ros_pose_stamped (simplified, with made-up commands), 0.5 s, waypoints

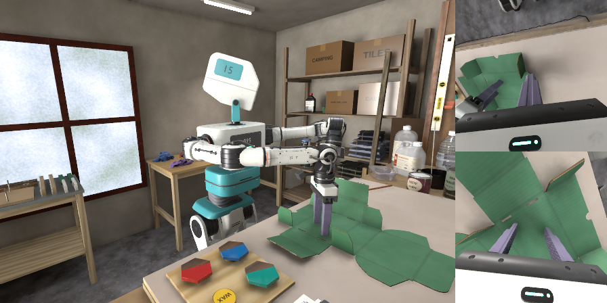R 564 -49 51, 0 0 -100, -75 66 0, 69. L 480 152 131, 10 -28 -95, 4 96 -28, 0. Base. Camera 956 -791 502, -75 62 -22, 64 77 -3
right_pose: {position: {x: 0.5643, y: -0.0494, z: 0.0509}, orientation: {x: -0.413, y: 0.911, z: 0.000, w: 0.000}}
right_gripper: {position: 0.0695}
left_pose: {position: {x: 0.4803, y: 0.1523, z: 0.1309}, orientation: {x: 0.015, y: 0.989, z: -0.141, w: 0.051}}
left_gripper: {position: 0.0000}
base: {forward: 0.0000, left: 0.0000, turn_left: 0.000}

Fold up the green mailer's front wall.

right_pose: {position: {x: 0.5644, y: -0.0498, z: 0.0428}, orientation: {x: -0.411, y: 0.911, z: 0.002, w: -0.001}}
right_gripper: {position: 0.0696}
left_pose: {position: {x: 0.4075, y: 0.1223, z: 0.0797}, orientation: {x: 0.013, y: 0.995, z: -0.012, w: 0.099}}
base: {forward: -0.0001, left: 0.0000, turn_left: 0.000}
